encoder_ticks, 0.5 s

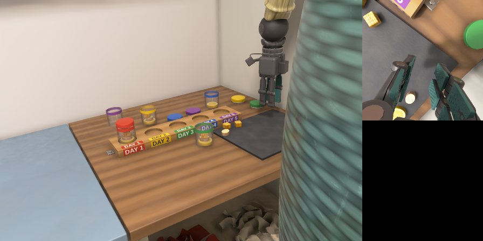R joints 141 15 -21 112 4 -26 -42, 632 -491 77, 1 -1 -100, 23 -97 1, 36. Torso joints 659. Base. Camera 16 326 447, 74 -54 -40, -61 -79 -8
3651,2222,1813,3321,2094,1754,1565,36,659,0,0,2048

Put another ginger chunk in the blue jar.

3688,2258,1758,3426,2095,1835,1572,36,659,0,0,2048
